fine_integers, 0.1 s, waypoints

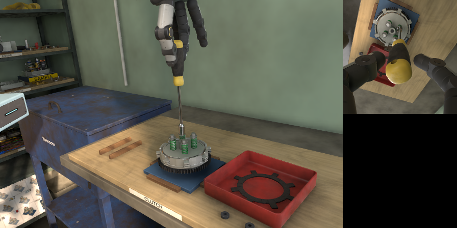R 697 27 306, 0 0 -100, 32 95 0, 42, tips 0 -34 175, 30 122 159, 0 31 178, -30 124 157. Camera 723 -590 371, -7 94 -32, 100 5 -7
69726,2693,30636,5112,30983,-23,4151,0,-3371,17541,3034,12231,15917,0,3110,17796,-3034,12432,15681

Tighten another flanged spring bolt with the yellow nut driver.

69761,2698,30617,-2105,31342,-28,2378,0,-2611,17541,3034,12443,15737,0,2294,17796,-3034,12365,15746
